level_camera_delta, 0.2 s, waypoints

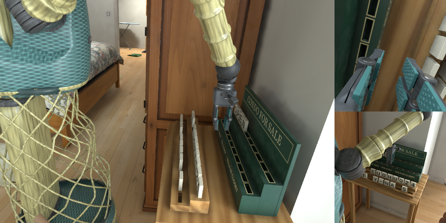R 240 404 827, 4 100 0, -100 4 6, 30. Base. Camera 581, 2 40 92, 100 -6 0

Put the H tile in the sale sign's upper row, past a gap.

R460510480500501504500 B500500500
